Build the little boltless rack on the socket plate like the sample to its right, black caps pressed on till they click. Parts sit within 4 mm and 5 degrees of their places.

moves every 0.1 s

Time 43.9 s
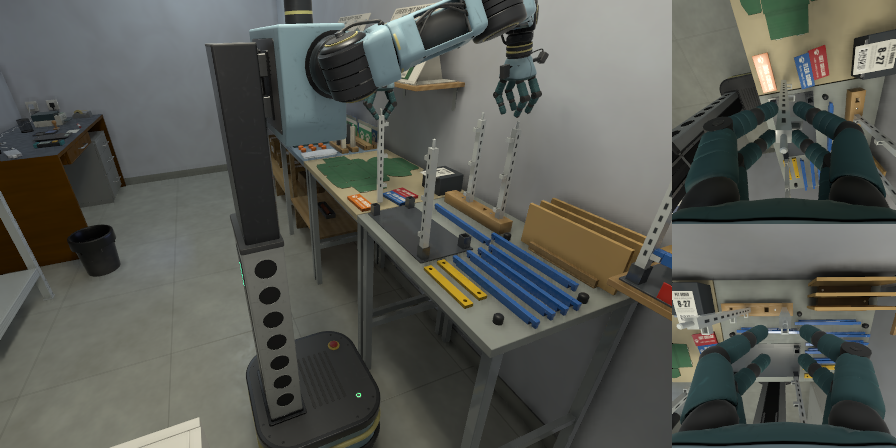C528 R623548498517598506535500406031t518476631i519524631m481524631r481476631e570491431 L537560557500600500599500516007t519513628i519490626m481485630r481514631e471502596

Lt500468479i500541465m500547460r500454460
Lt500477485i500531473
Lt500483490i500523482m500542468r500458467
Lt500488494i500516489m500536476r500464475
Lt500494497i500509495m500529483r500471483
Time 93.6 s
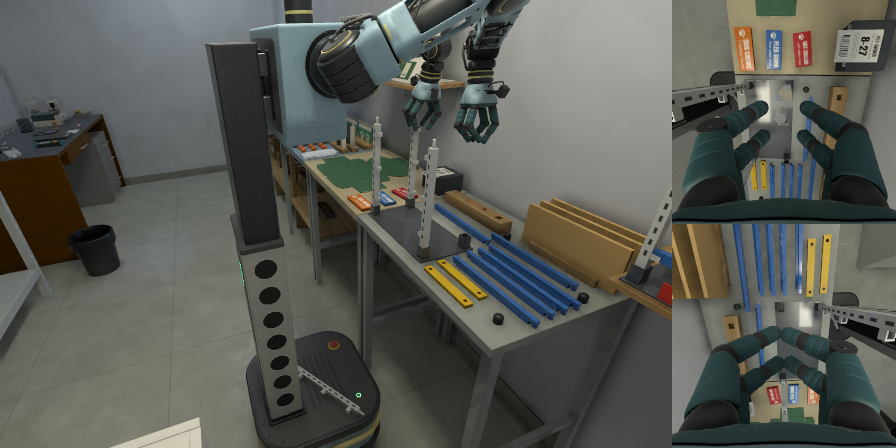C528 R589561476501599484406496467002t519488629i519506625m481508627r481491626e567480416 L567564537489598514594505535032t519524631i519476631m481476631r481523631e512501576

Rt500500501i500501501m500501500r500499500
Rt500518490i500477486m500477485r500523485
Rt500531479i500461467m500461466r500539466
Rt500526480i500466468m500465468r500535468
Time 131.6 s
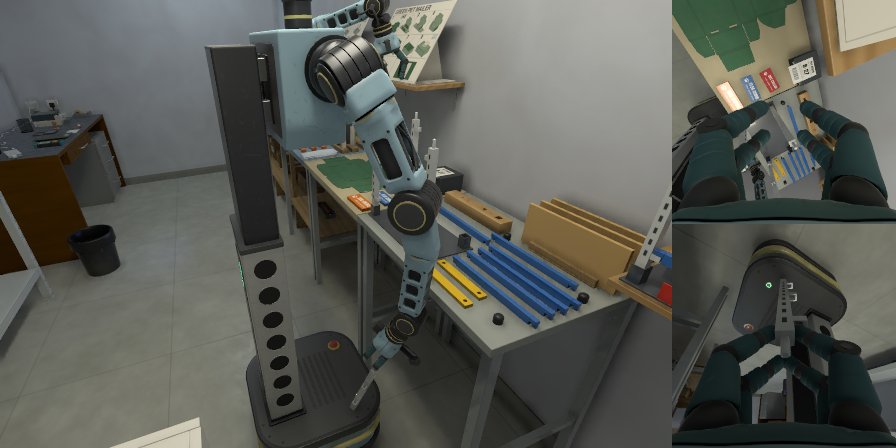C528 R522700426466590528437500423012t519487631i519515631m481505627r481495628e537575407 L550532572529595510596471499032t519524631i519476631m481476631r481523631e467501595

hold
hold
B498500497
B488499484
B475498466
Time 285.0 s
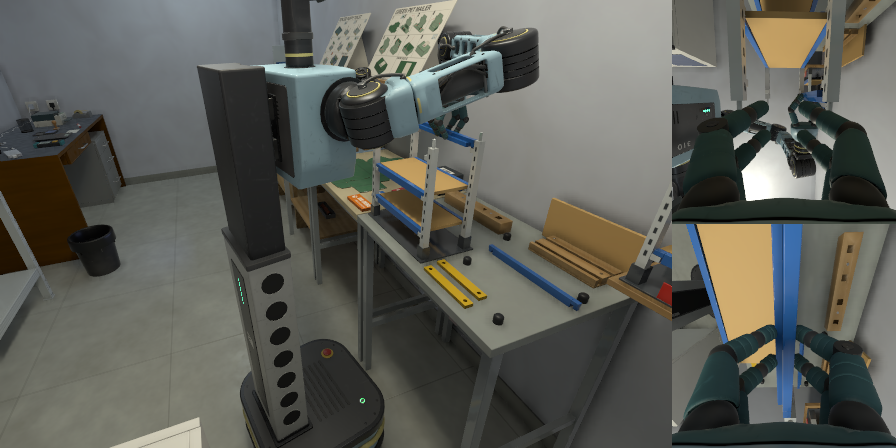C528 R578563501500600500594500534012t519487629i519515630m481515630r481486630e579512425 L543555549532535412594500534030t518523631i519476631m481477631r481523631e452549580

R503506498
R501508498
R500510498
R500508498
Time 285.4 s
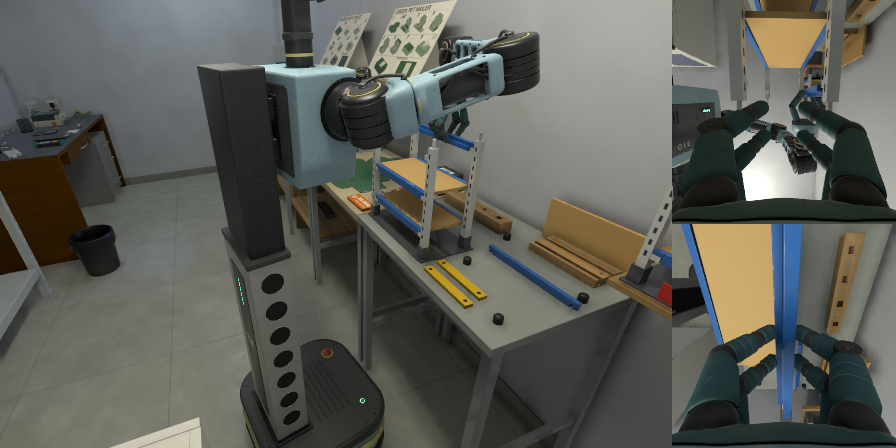C528 R579566501500600500593500536012t519487629i519515630m481515630r481486630e579513424 L544555549532535412594500534030t518523631i519476631m481477631r481523631e452549580

hold
hold
R499501499t499530482i500453459m500454459
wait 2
Rt500524488i500461473m500461473r500537475
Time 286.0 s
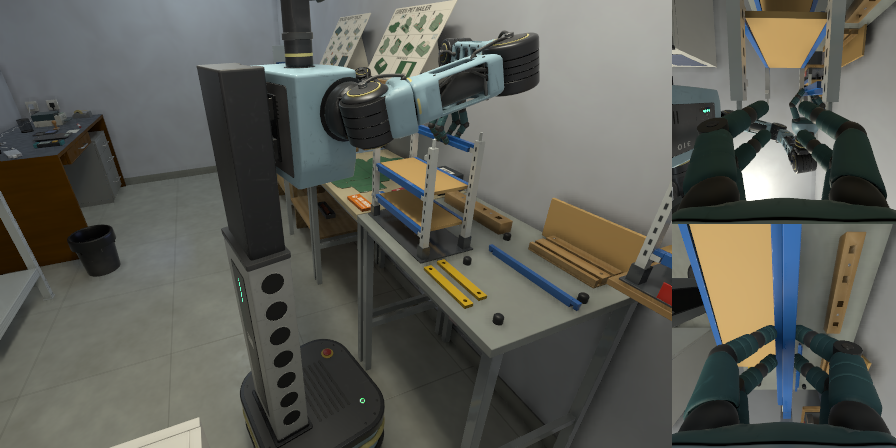C528 R579567501500600500593500536012t519486630i519515630m481515630r481486630e579514424 L543555549532535412594500534030t518523631i519476631m481477631r481523631e452549580

Rt500509497i500485494m500485494r500514494
Rt500499500i500501500m500501500r500499500
Rt500497500i500503500m500503500r500497500
Rt500497500i500504500m500504500r500497500
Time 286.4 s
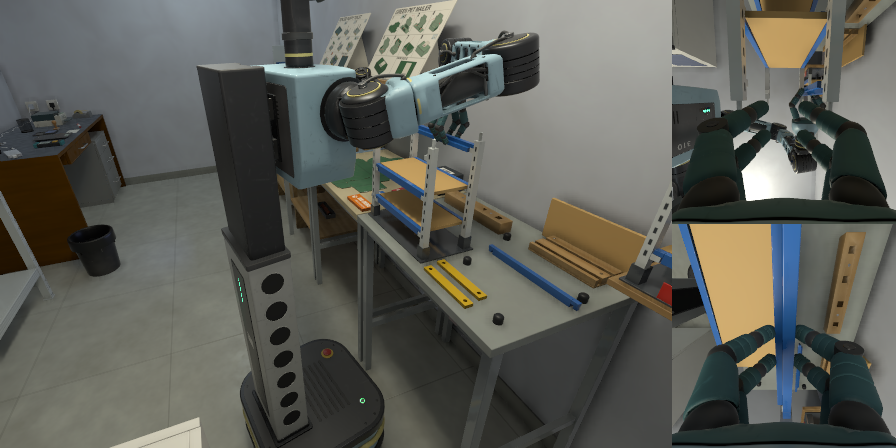C528 R579567501500600500593500536017t519484630i519518631m481517631r481483630e579514424 L543555549532535412594500534030t518523631i519476631m481477631r481523631e452549580

hold
hold
Rt500498500m500502500r500498500
R499498498t500497500i500501500r500497500e499496501
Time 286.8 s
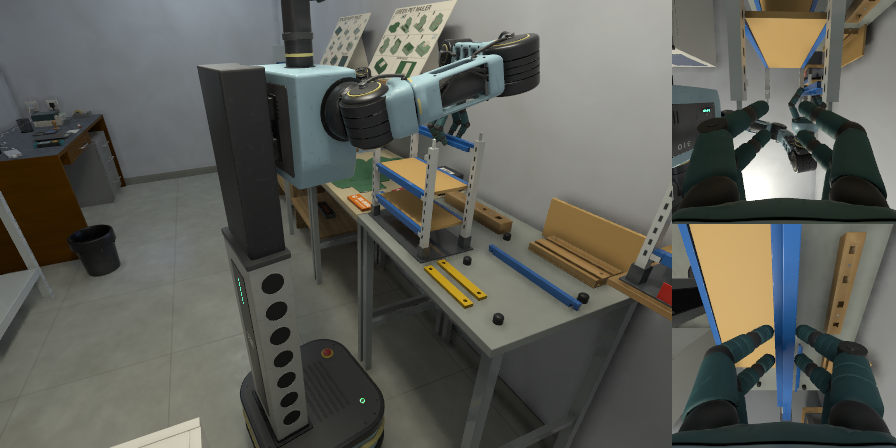C528 R579567501500600500593500536022t519481630i519520631m481520631r481481630e579514424 L544555549532535412594500534030t518523631i519476631m481477631r481523631e452549580

R498490497t500497501i500502501r500497501
R499479496500501500500m500502501
R506469490500508500500t500498501
R516462483500517500500r500499500
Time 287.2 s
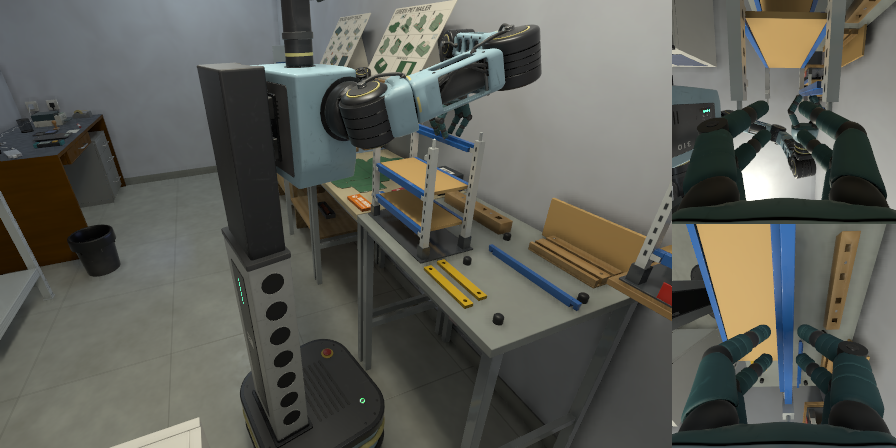C528 R580560500500600501595500531027t519479631i519522631m481522631r481479631e579511423 L543555549532535412594500534030t518523631i519476631m481477631r481523631e452548580

R528461476500526500500
R535462472500531500500
R539464470500534500500
R540465469500536500500
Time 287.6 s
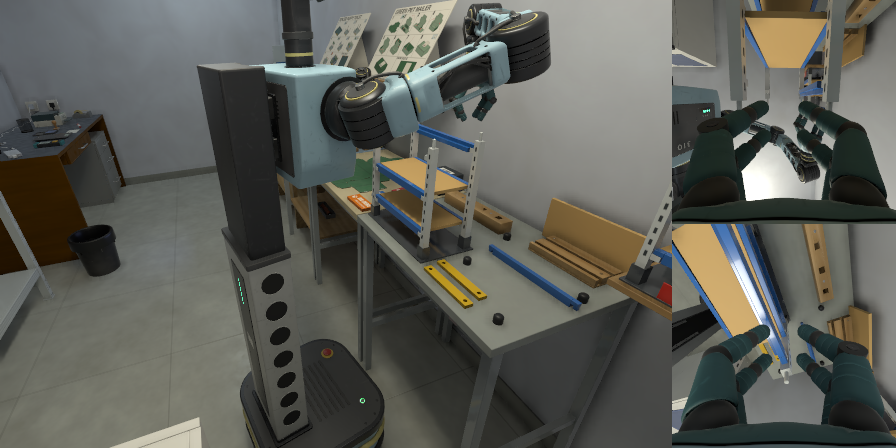C528 R591548491500600501600500496028t519478631i519522631m481522631r481478631e578507417 L544555549532535412594500534030t518523631i519476631m481477631r481523631e452548580

R540466469499536500500
R539469469499536500500
R536477469499536500500e496491491
R533486470500536500500
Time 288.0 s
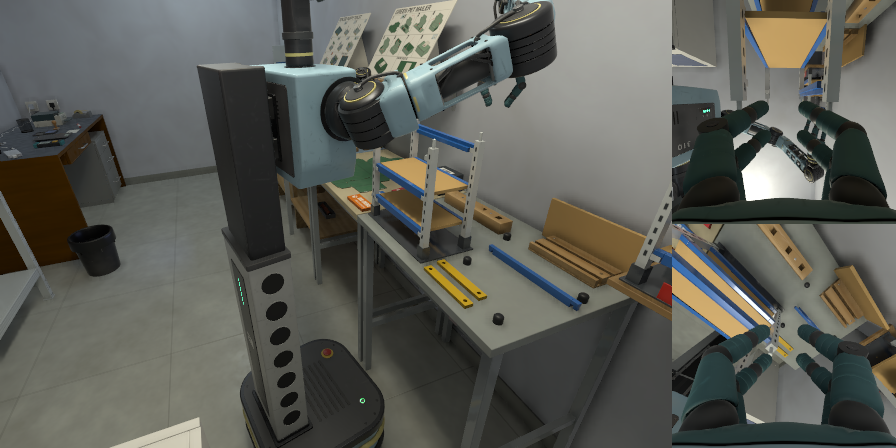C528 R604538481499600500590501456028t519478631i519522631m481522631r481478631e577504413 L544555549532535412594500534030t518523631i519476631m481477631r481523631e452548580

R528498471500536499500
R524509471500536499500
R519522472499536499500
R515533472500536500500
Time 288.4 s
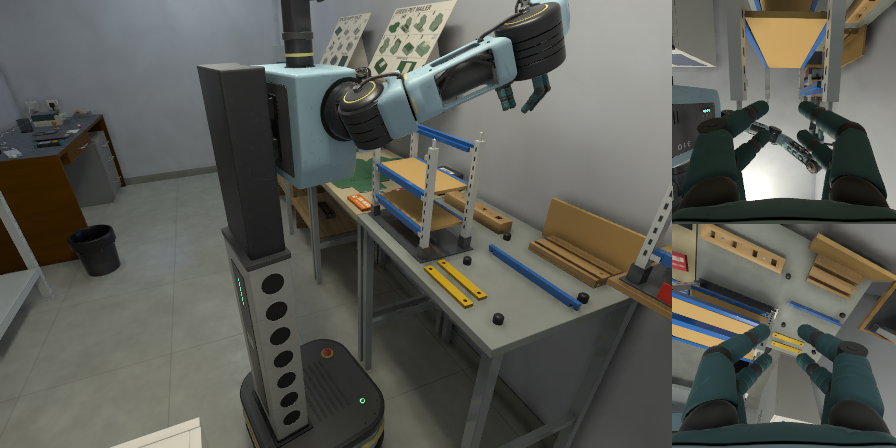C528 R612542472500600500564500423028t519478631i519522631m481522631r481478631e577505407 L544555549532535412594500534030t518523631i519476631m481477631r481523631e452548580

R510543473500536500500
R507550474500536500500
R505553475500536500500e501517475
R505555475500536500500
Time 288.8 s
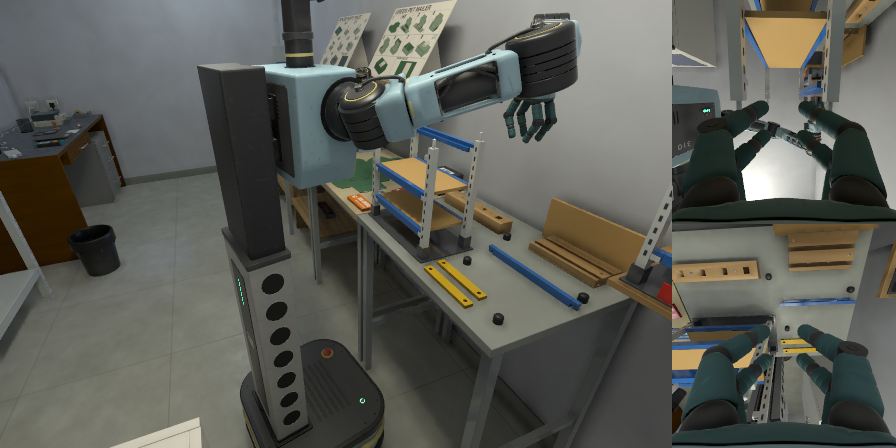C528 R615558463500600500527500404028t519478631i519522631m481522631r481478631e578511398 L544555549532535412594500534030t518523631i519476631m481477631r481523631e452548580

R505556475500536500500
R504557474500536500500
R504557474500536500500
R504557474500536500500
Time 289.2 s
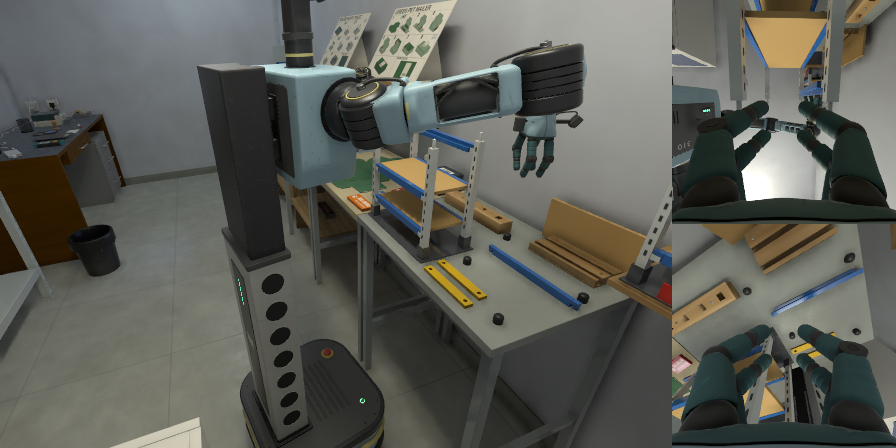C528 R617575456500600500490500400028t519478631i519522631m481522631r481478631e578517390 L544555549532535412594500534030t518523631i519476631m481477631r481523631e452549580

R505557475500536500500
R505557475500536500500
R505556475500536500500e499515492
R504556475500536500500
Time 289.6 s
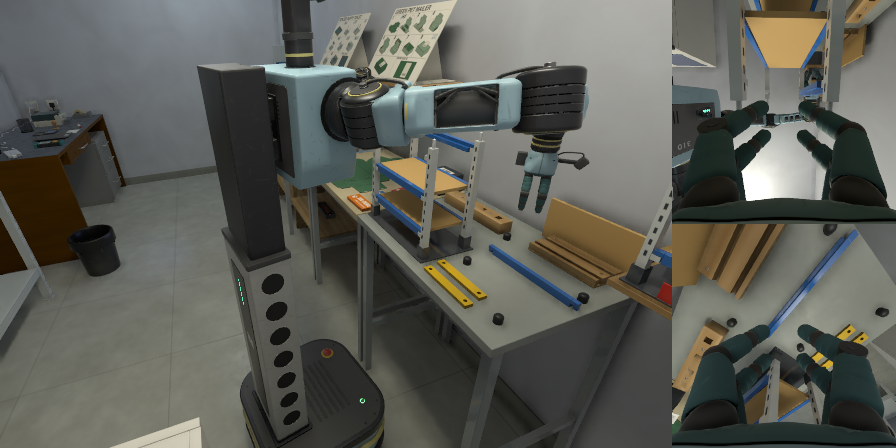C528 R619597447499600500446500416028t519478631i519522631m481522631r481478631e577524386 L544555549532535412594500534030t518523631i519476631m481477631r481523631e452549580

R504555475500536499500
R504555475500536499500
R505554476500535499500
R505551477500533500500
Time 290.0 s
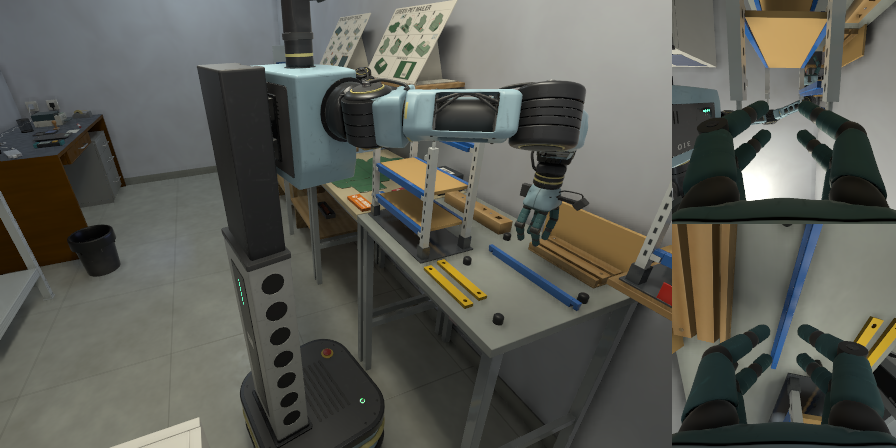C528 R621616439500600500417500445028t519478631i519522631m481522631r481478631e577529384 L544555548532535412594500534030t518523631i519476631m481477631r481523631e452549580

R503542481500527500500
R502532485500520499500
R500518491500512499500
R500508495
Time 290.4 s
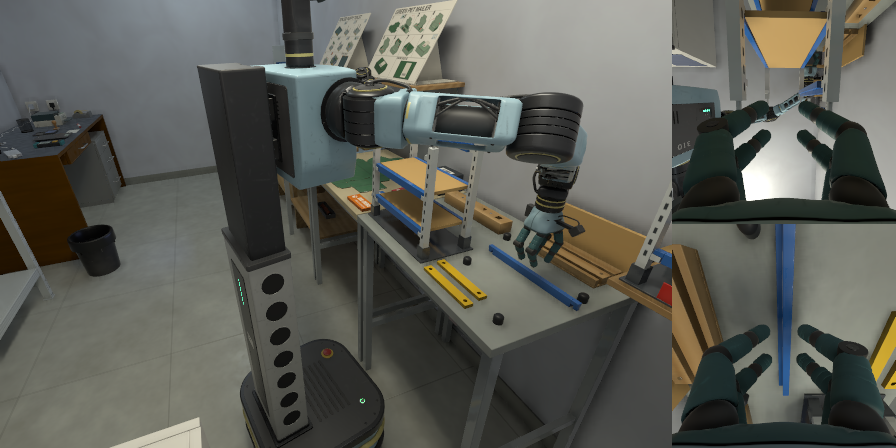C528 R622626434500600500406500465028t519478631i519522631m481522631r481478631e577534384 L544555548532535412594500534030t518523631i519476631m481477631r481523631e452549580

hold
hold
hold
R499509501
R498518502
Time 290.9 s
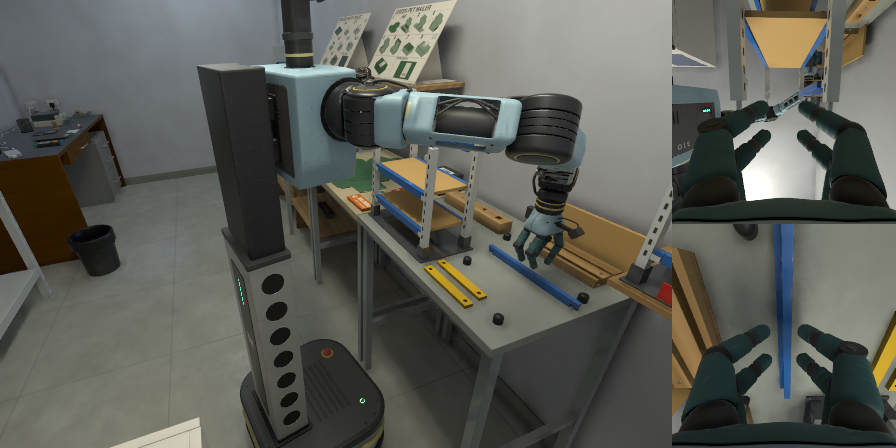C528 R622627434500600500406500466028t519478631i519522631m481522631r481478631e577534384 L544555548532535412594500534030t518523631i519476631m481477631r481523631e452549580

R498524502
R498524501
R499522500
R499518499
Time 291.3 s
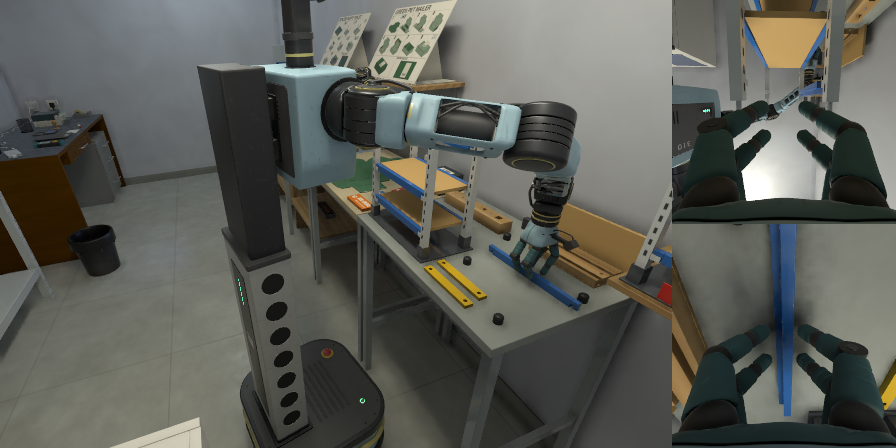C528 R622636435500600500406500466028t519478631i519522631m481522631r481478631e578538388 L544555549532535412594500534030t518523631i519476631m481477631r481523631e452549580

R499512500
hold
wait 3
Rm500500499
Rt500506500i500494500m500494500r500510500
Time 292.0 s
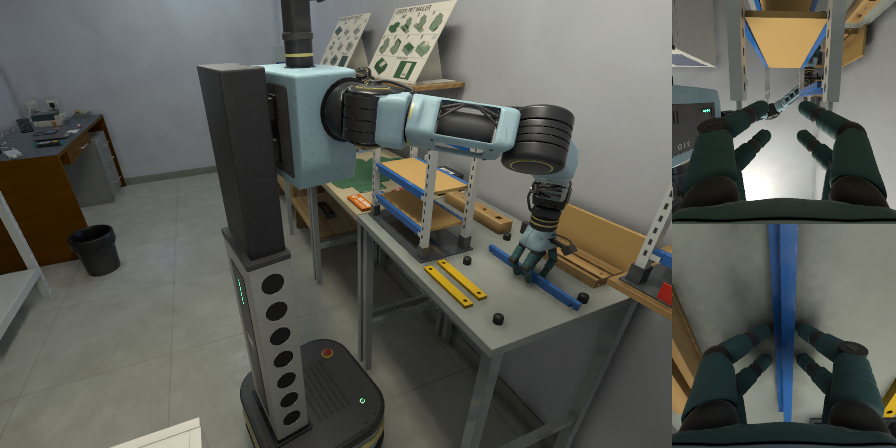C528 R622638435500600500406500466028t519478631i519522631m481522631r481478631e579539389 L544555548532535412594500534030t518523631i519476631m481477631r481523631e452549580

Rm500493500
Rm500493500r500505500
Rt500506500i500494500m500494500r500499500
Rt500507497i500489496m500489496r500511496
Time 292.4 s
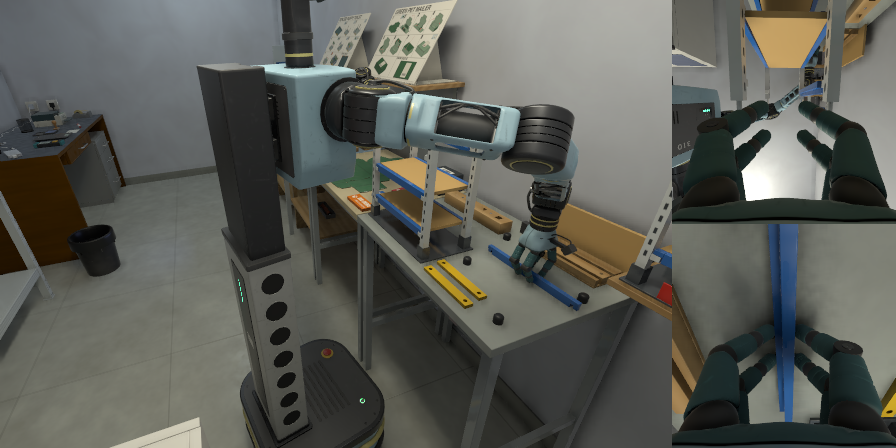C528 R622638435500600500406500466017t519484632i519518632m481517632r481483632e579539389 L544555549532535412594500534030t518523631i519476631m481477631r481523631e452549580

Rt500520489i500469483m500469483r500532482
Rt500531480i500455466m500456467r500546465
Rt500533478i500453460m500453461r500548459
R499494499i500453460m500453460
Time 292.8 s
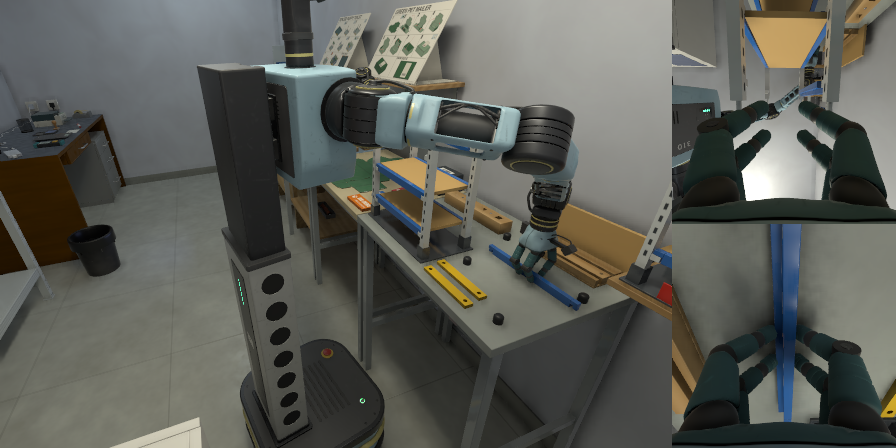C528 R622638435500600500406500466012t519487630i519515631m481515631r481486630e579539389 L544555548532535412594500534030t518523631i519476631m481477631r481523631e452549580

R499485499
R497472499i500453459e498486491
R493460498e495480484
R485450497e491478475
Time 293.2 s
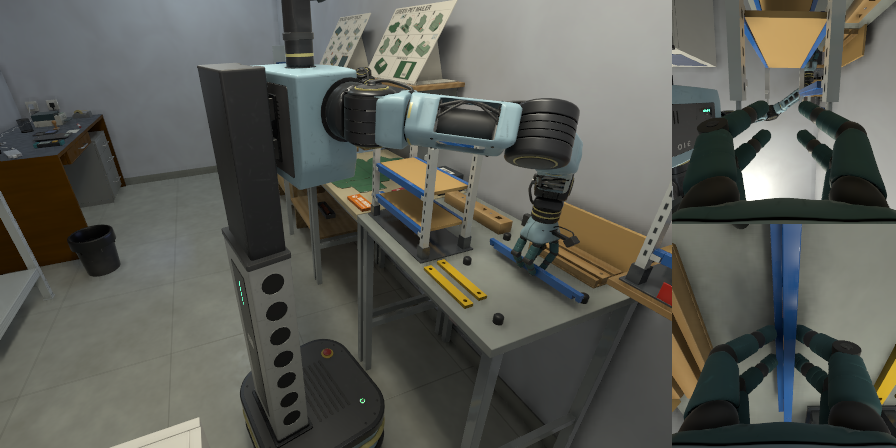C528 R621631435500600500406500466012t519487629i519515631m481515631r481486630e578535385 L544555548532535412594500534030t518523631i519476631m481477631r481523631e452549580

R476444494e485479469
R469440493e481482466
R465439492e478485465
R464439492
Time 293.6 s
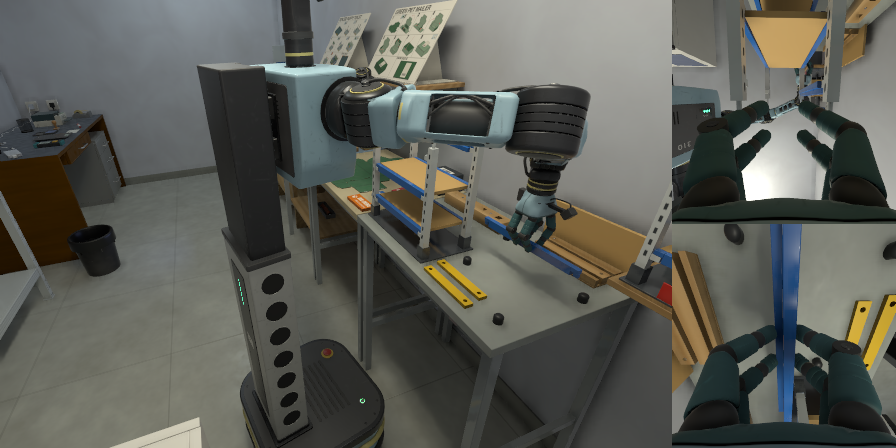C528 R613612433501600500406501466012t519487629i519515631m481515631r481486630e572529374 L544555548532535412594500534030t518523631i519476631m481477631r481523631e452548580

R464438493
R464439493
R463439494
R463440499
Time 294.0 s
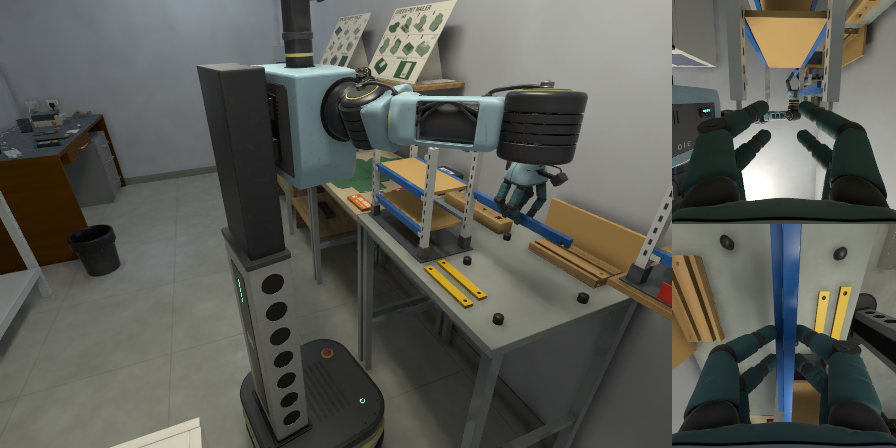C528 R601591431501600500406501466012t519487629i519515631m481515631r481486630e564528364 L544555548532535412594500534030t518523631i519476631m481477631r481523631e452549580

R462441507
R461446519
R461452531
R463461542e520470529
